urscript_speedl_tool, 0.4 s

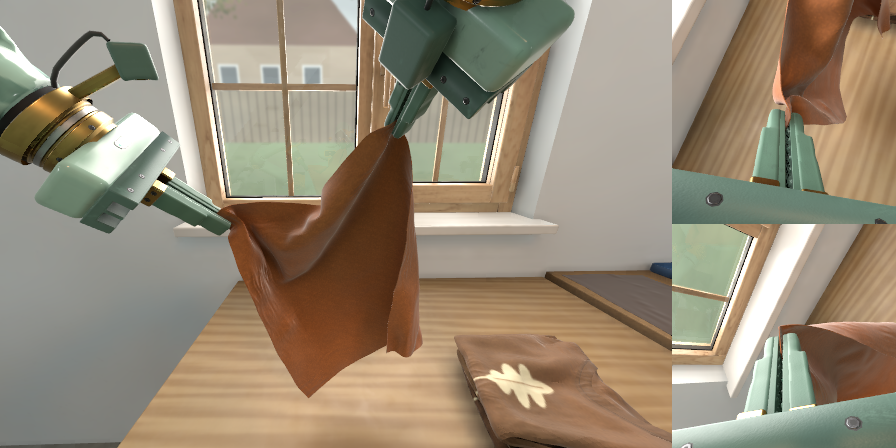R 67 -34 257, -6 51 86, 64 68 -36, 2. L -142 77 258, 57 68 46, 19 44 -88, 2. Base. Head 0 17. Camera 1175, 0 30 95, 100 0 0

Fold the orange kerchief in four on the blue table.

speedl(in_tool([-0.030, 0.028, 0.003, -0.03, -0.20, 0.46]), a=5) # right
rq_move(255) # right
speedl(in_tool([-0.028, -0.024, -0.069, 0.23, -0.31, 0.22]), a=5) # left
rq_move(255) # left
set_base([0.000, 0.000, 0.000])
set_head([0.00, 0.00])
